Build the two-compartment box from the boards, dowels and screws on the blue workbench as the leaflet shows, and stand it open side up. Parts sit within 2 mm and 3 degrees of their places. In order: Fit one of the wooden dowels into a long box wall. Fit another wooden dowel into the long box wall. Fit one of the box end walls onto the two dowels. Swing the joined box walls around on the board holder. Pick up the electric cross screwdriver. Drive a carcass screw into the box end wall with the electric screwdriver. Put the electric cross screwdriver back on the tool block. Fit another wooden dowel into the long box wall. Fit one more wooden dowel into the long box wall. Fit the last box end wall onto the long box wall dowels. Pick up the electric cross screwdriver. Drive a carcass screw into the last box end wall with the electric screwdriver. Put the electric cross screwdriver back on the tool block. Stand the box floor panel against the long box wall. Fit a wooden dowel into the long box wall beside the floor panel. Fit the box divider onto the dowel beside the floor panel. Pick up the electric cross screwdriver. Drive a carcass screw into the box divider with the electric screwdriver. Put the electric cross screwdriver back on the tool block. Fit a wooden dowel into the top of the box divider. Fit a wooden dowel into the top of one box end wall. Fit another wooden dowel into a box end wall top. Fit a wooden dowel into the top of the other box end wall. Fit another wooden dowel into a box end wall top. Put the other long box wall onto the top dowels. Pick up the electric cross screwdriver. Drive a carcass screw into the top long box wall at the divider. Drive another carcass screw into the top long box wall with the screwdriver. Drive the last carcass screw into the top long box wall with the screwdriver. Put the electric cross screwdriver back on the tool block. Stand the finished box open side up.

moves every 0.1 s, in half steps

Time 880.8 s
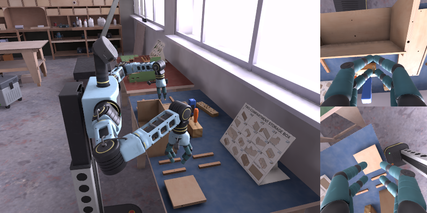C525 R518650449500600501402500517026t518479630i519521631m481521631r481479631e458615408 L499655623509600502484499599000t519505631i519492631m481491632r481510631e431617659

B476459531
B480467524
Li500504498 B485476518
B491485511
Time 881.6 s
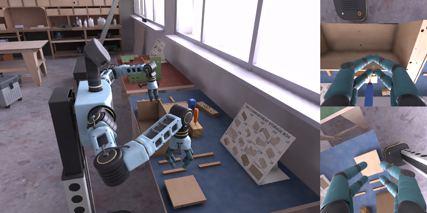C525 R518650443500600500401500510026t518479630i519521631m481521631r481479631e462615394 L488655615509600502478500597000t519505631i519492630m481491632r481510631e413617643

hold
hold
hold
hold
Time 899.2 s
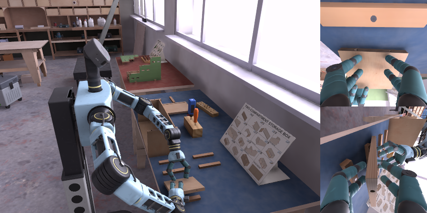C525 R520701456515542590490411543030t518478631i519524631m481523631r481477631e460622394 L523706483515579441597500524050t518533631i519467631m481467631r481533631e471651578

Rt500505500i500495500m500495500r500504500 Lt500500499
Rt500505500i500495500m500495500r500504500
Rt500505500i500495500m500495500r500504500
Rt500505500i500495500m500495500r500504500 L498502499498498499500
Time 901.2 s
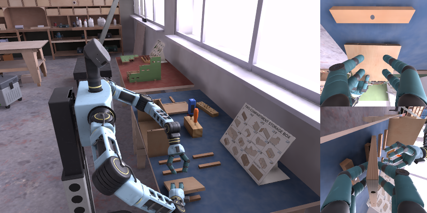C525 R520701456515541590490410543007t518488630i519511630m481511630r481488630e460622394 L522696488515581443597498523035t519525631i519474632m481474631r481526631e472647583

R497470501 L490360581541528495500t500488500i500513500m500512500r500488500
R497446501 L488358589550536495500t500491498i500514496m500513497r500488497
R497424501 L480358591555540496500t500473487i500539478m500538479r500462479
R495414502500496496500 L472358594557542495500t500497500i500503500m500504500r500496500
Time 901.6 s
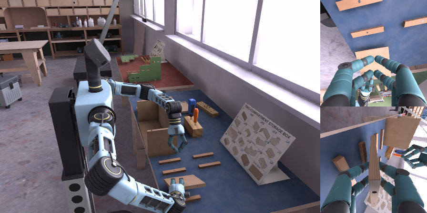C525 R520693455515542589490411544007t518488629i519512630m481511630r481488630e455621392 L521674502509593464600491503000t519507627i519497625m481495626r481505626e477631589

R490412510502482483500 L463360594557542495500t500487494i500519490m500520490r500481490
R485418519505468471500 L455366591556540494500t500508504i500490506m500491505r500509505
R480428523506456460500 L444384586550540491500t500506503m500492504r500508504
R478436524507448454500 L430410578539536492500i500490504m500491503
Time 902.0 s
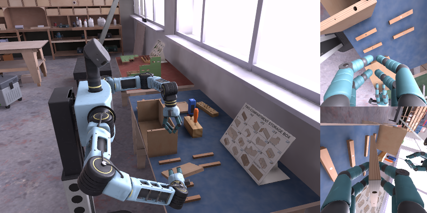C525 R518680458506539592469414539007t518488629i519512630m481512630r481488630e450620391 L514654517509599490597489478008t519513631i519490630m481489630r481512630e478614591

R475442525508446452500 L409450567517522507500m500496502
R474448527507444454500 L394486556497506523500
R473452529505442453500t501539469m500450440r500549444 L404512546489490528500
R475456530504442455500 L428526536491480525500
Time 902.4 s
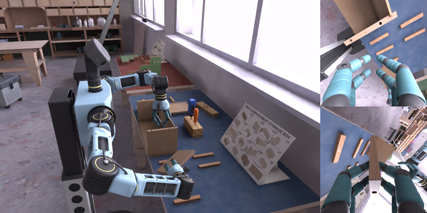C525 R514673461489538592441423525007t519488629i519512630m481511630r481488630e453620392 L500650525502600491596495473012t519514631i519486631m481486631r481514631e474613601

R478462531503442456500 L461534517492480514500
R480466532501442457500 L486536501493482505500
R484468537499440456500 L497528494
R486470542498440458500
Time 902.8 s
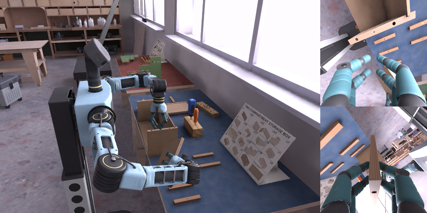C525 R510667467467544584417444497007t519489629i519512630m481511630r481488630e459619394 L496656526498599487599500484012t519514631i519486631m481486632r481514631e472617605

R489470549495440459500
R491470554492440461500
R491466559489438462500
R490462561488438464500
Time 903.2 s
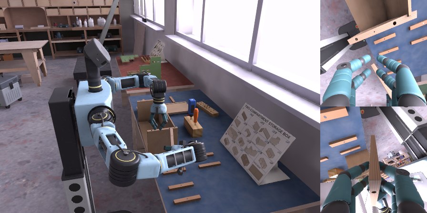C525 R509663475452557566413462470007t519489629i519512630m481511630r481488630e470618398 L496657526498599486599500484012t519514631i519486631m481486632r481514631e472617605

R485454560489438466500
R480448557489438469500e571468550
R478440552491436470500e567464552
R479436548494436469500e564460558
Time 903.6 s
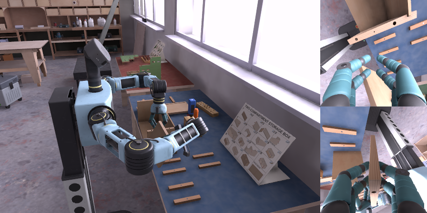C525 R506655484444571543423474441007t519489629i519512630m481511630r481488630e481613405 L496657526498599486599500484012t519514631i519486631m481486632r481514631e472617605

R488434543497436469500e557456558
R495434543500436466500e550450559
R502436542503436465500
R507436545506436464500
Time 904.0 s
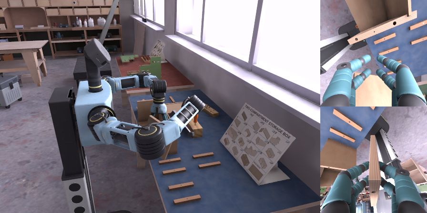C525 R506645490447582522446487417007t519489629i519512630m481511630r481488630e490606414 L496657526498599486599500484012t519514631i519486631m481486632r481514631e472617605

R508438548507438465500
R509440550507440465500t499538469i500450439m500450439
R505446549506446469500
R505454541505454473500
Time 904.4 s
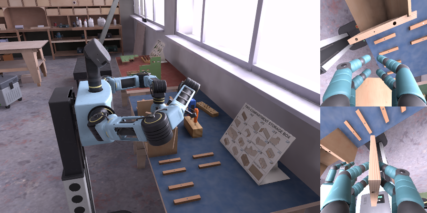C525 R508636497458590509475498403007t518488629i519512630m481512630r481488630e495599425 L496657526498599486599500484012t519514631i519486631m481486632r481514631e472617605

R501470528504470484500
hold
hold
R497496501500500500500
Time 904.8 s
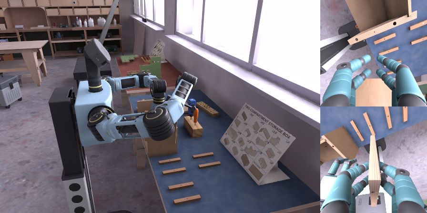C525 R509633500462592506484500401007t518488629i519512630m481512630r481488630e497597429 L496657526498599486599500484012t519514631i519486631m481486632r481514631e472617605

L497500501
hold
hold
hold
L496500503
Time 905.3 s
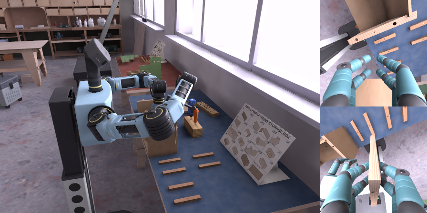C525 R509633500462592506484500401007t518488629i519512630m481512630r481488630e497596429 L496657527498599486599500484012t519514631i519486631m481486632r481514631e472618605

hold
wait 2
B500503503
B500512512
R495498504t501538470 B499525525
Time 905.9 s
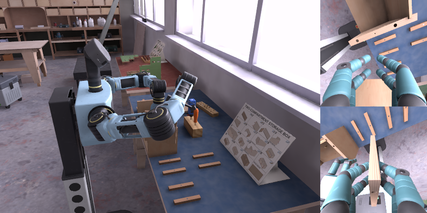C525 R509633502462592506485501401007t518488629i519512630m481512630r481488630e498597432 L496657528498599487599500485012t519514631i519486631m481486632r481514631e471618608

B499539538
B498550549
B497557557
B496561561
